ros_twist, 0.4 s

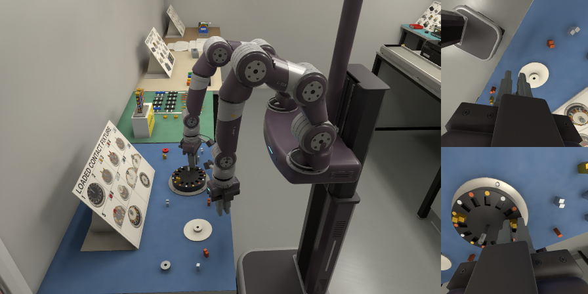R 434 -121 60, 0 0 -100, -33 -95 1, 14. L 327 220 122, 1 0 -100, 94 34 0, 14. Base. Camera 374 963 877, -4 -83 -56, -100 5 0

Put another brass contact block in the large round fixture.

right_twist: {linear: {x: 0.022, y: -0.018, z: 0.041}, angular: {x: 0.00, y: 0.01, z: -0.13}}
right_gripper: {position: 0.026}
left_twist: {linear: {x: 0.000, y: 0.000, z: 0.000}, angular: {x: 0.00, y: 0.00, z: 0.00}}
left_gripper: {position: 0.014}
cmd_vel: {linear: {x: 0.000, y: 0.000}, angular: {z: 0.000}}
